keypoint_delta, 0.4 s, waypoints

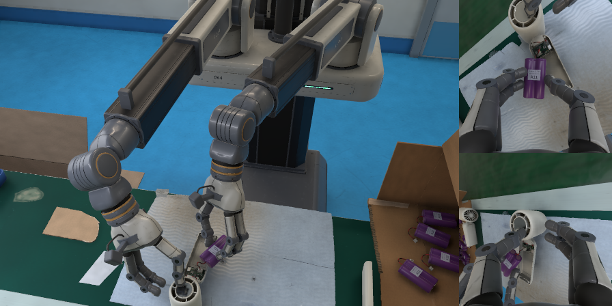R -118 684 387, 44 82 -36, -87 50 7, 30, tips 0 -24 146, 12 23 147, -12 23 147. L -29 684 464, -13 90 -42, -70 22 68, 28, tips 0 22 145, 12 -21 146, -12 -25 146. Camera 1503, 0 68 73, 100 1 0

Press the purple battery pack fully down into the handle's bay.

R501502500495504501503499500t500502500i500500500m500500500 L475503514526494474515501508t500488496i500505499m500514495
